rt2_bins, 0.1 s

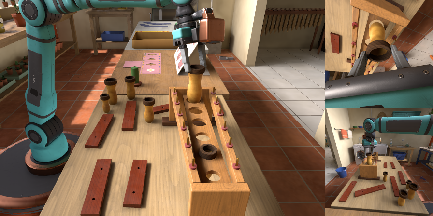R 745 -321 254, 16 -28 -94, 87 50 0, 57. Camera 581 -1049 506, 7 87 -48, 100 -8 0

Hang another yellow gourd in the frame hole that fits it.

0 128 128 115 128 128 128 146
